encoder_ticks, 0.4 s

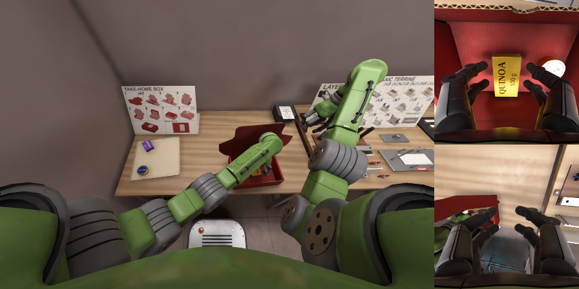R joints 31 20 79 13 81 -161 130, 523 -418 270, -1 18 -98, 8 -98 -18, 30, tips 18 -23 147, 18 23 147, -18 23 147, -18 -23 147. L joints -51 21 36 37 38 -114 5, 415 -214 48, 0 -1 -100, -10 99 -1, 65, tips 18 41 146, 18 -40 147, -18 -41 146, -18 41 147. Torso joints 751. Base. Head 0 57. Camera 104 -3 784, 54 0 -84, 0 -100 0
2396,2275,2943,2200,2969,214,3529,30,18,-23,147,18,23,147,-18,23,147,-18,-23,147,1470,2284,2454,2473,2480,747,2100,65,18,41,146,18,-40,147,-18,-41,146,-18,41,147,751,0,0,2048,2049,2701

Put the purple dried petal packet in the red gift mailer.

2395,2269,2940,2208,2966,217,3527,30,18,-23,147,18,23,147,-18,23,147,-18,-23,147,1488,2154,2647,2560,2629,502,2243,65,18,41,146,18,-41,147,-18,-41,146,-18,41,147,754,0,0,2048,2049,2701
